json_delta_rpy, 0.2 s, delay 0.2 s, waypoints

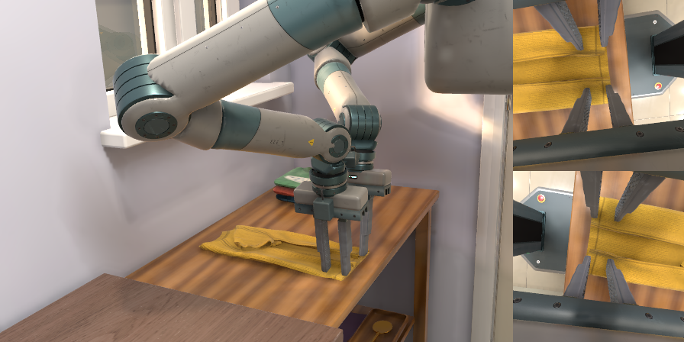R 293 -32 798, 0 14 -99, 100 0 0, 31. L 294 63 798, 0 -14 -99, -100 0 0, 29. Base. Camera -99 1024 1285, 48 -83 -27, -87 -49 -5

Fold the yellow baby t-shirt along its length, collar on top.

{"right": {"position": {"x": 1.6, "y": -0.2, "z": -1.8}, "rotation": {"roll": 0.0, "pitch": 0.0, "yaw": -0.4}, "grip": 0.21}, "left": {"position": {"x": 1.2, "y": -0.2, "z": -1.9}, "grip": 0.21}, "base": {"forward": 0.8, "left": -0.3, "turn_left": 0.0}}
